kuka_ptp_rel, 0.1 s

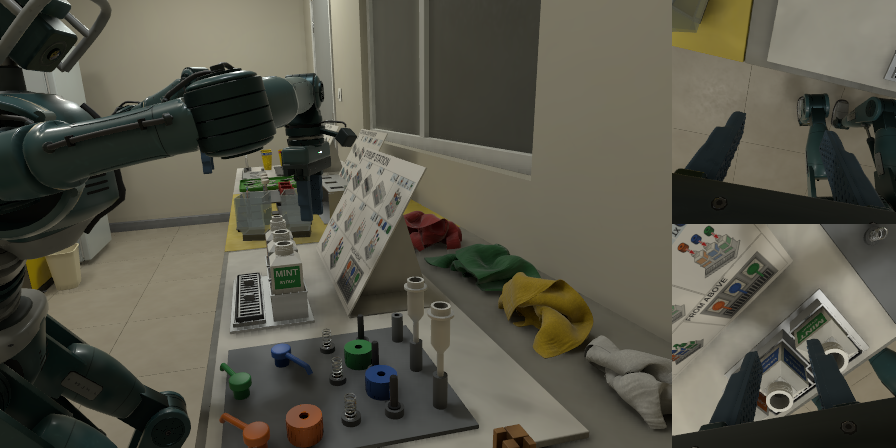R joints 101 32 -91 94 -81 94 -78, 481 -126 203, 1 0 -100, -65 -76 -1, 40. L joints 103 70 -79 124 -73 107 -134, 344 286 252, 1 0 -100, -18 -98 0, 65. Torso joints 319. Base. Camera 241 -903 392, 33 91 -26, 93 -36 -5

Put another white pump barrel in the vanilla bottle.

R: PTP_REL {A1 -0.10, A2 3.28, A3 -0.24, A4 -0.74, A5 -0.48, A6 0.44, A7 0.99}
